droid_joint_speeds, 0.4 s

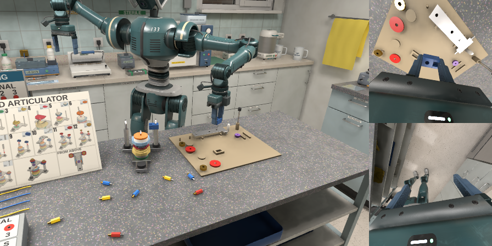R joints -23 123 37 114 -58 86 -140, 375 -300 341, 0 0 -100, 0 -100 0, 110. L joints 63 88 -73 101 -93 81 -92, 367 495 129, -1 0 -100, -97 25 1, 38. Torso joints 502. Base. Camera 1385 765 600, -84 -35 -43, -40 92 3

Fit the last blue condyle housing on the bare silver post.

[0.00, 0.00, 0.00, 0.00, 0.00, 0.00, 0.00, 0.00, 0.47, -0.67, -0.12, -0.02, -0.08, 0.39, 0.07, 0.75, 0.001, 0.000, 0.000, 0.000]
